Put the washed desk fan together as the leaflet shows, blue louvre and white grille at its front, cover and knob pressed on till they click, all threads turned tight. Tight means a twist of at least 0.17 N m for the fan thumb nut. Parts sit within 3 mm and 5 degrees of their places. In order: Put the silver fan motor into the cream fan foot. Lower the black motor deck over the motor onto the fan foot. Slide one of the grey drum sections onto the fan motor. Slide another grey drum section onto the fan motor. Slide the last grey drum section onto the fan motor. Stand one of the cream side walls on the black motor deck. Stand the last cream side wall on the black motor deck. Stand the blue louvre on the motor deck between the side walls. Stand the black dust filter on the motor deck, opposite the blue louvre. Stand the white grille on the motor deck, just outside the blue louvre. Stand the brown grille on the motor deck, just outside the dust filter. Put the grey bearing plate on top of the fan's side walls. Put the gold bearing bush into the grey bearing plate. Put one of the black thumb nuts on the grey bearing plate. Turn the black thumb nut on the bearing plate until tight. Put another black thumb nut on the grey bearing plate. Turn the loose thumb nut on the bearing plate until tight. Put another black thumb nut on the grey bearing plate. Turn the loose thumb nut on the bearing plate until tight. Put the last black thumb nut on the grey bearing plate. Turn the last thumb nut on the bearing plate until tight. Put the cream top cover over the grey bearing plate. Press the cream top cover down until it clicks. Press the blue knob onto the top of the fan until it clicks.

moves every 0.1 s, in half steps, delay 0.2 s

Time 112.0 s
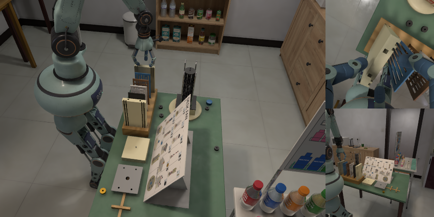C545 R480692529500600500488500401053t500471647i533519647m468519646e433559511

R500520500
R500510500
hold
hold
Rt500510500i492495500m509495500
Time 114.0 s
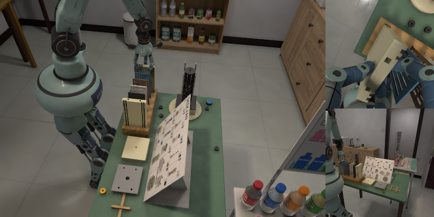C545 R480697528500600500488500401030t500484647i522514647m478514647e436561512

R499410501500496500500
R494392503500488500500
R491384505500468500500
R488384511499446501500
R486388514499430501500
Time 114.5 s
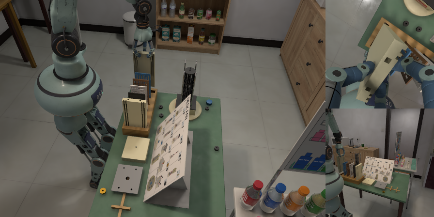C545 R479671529501600500500500400030t500484647i522514647m478514647e415553505

R486390514499422501500
R488390508499420501500
R496388501499418501500
R504386496500420503500
R513386490500420503500
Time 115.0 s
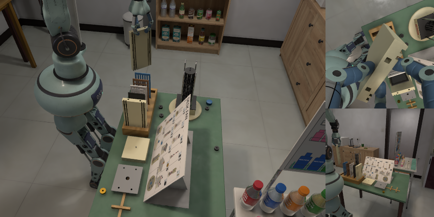C545 R476640531501600500565499424029t500484647i522514647m478514647e399551499

R525390479499420501500
R537398473499422501500
R555412467499420501500
R572430462499418499500
R589450457499418499500
